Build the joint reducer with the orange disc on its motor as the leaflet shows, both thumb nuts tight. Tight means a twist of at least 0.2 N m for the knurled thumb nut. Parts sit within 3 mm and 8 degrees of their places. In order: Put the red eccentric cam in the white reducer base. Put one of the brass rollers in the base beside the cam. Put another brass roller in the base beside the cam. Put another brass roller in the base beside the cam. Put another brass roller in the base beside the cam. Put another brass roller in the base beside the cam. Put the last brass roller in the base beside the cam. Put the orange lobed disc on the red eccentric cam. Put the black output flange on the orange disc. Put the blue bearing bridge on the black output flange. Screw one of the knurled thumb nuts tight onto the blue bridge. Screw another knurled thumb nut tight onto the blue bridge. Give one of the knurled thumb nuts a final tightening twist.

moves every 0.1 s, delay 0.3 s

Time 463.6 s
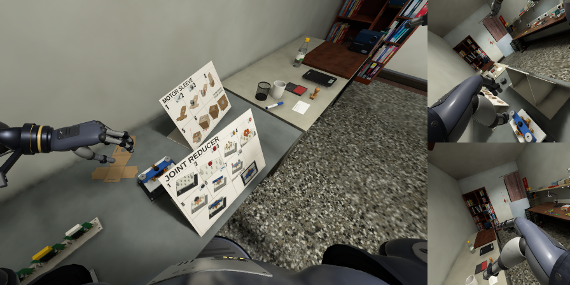C551 R609518345499540592594469515096t515488623i521606624m504606625r487607622l472604602e637551253 L433590311534593516417537458048t515485624i524421626m506422625r490459566l478461559e361546225

hold
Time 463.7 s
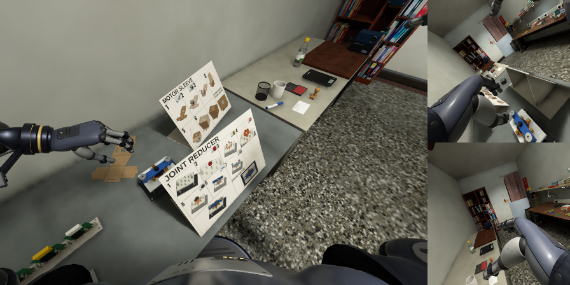C551 R609518345499540592594469515096t515488623i521606624m504606625r487607622l472604602e637551253 L433590311534593516417537458048t515485624i524421626m506422625r490459566l478461559e361546225

done
